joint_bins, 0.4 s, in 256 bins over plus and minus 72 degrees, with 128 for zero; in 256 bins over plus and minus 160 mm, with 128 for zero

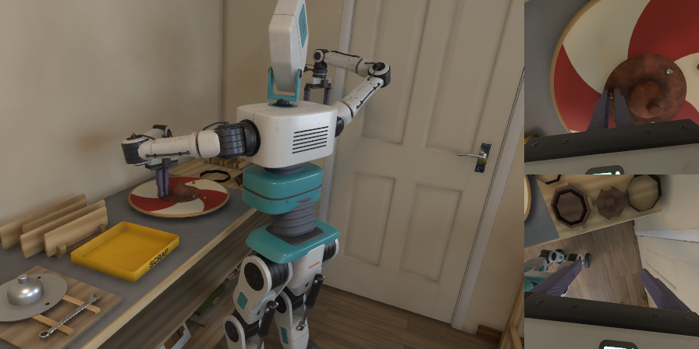R joints 16 126 -3 99 127 -98 6, 316 -478 359, 0 0 -100, 0 -100 0, 128. L joints 75 38 -81 84 -102 88 52, 523 219 47, 0 0 -100, 12 -99 0, 12. Torso joints 381. Base. Camera -810 904 684, 68 -64 -35, -67 -74 5

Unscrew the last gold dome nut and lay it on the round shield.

128 128 128 128 128 128 128 255 125 128 132 128 125 130 216 0 129 128 128 128
